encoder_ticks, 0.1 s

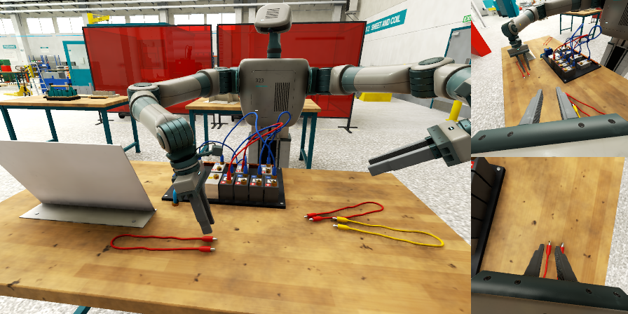R joints 85 31 -93 74 -81 74 -53, 722 -165 915, -1 26 -97, 100 6 0, 28. L joints 98 33 -113 44 -17 97 77, 704 235 1101, -31 -78 -55, -93 36 2, 34. Torso joints 730. Base. Camera 1271 -19 1327, -93 -12 -36, -13 99 0
3016,2403,985,2884,1132,2884,1439,28,3163,2429,758,2549,1857,3151,2920,34,730,0,0,2048

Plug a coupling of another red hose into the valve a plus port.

3012,2403,985,2883,1130,2881,1439,28,3163,2428,758,2549,1857,3151,2920,34,730,0,0,2048
